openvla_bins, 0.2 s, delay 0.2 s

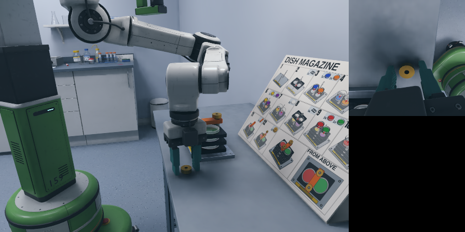R 30 130 607, 4 95 32, -95 14 -28, 44. Base. Camera 333, -4 -95 -31

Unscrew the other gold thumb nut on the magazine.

138 101 136 131 196 151 119 128 128 128
